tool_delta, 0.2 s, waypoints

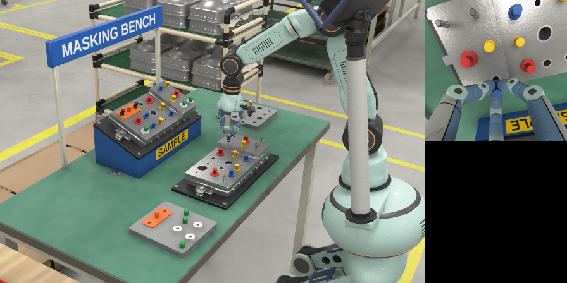R 89 841 1675, 0 100 0, -97 0 -26, 7, tips 0 -10 146, 10 6 146, -12 7 146. Base. Camera 949, 2 46 89, 100 -4 0

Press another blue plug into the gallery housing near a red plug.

R500500507500500500493t500510495i486493492m515492491 B500500500
